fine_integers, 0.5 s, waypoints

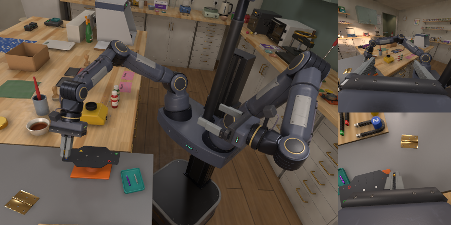R 685 -122 91, 39 31 -87, 62 -78 0, 5. L 358 215 341, 7 -100 -7, -100 -6 -3, 110. Camera 848 453 702, -62 -52 -59, -71 69 14
68489,-12171,9106,-27204,-9453,-7208,468,35818,21501,34146,12964,-12509,12433,11000

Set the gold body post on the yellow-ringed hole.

68736,-12201,9158,-20155,-18481,-5421,0,35801,21513,34135,12956,-12518,12440,11000
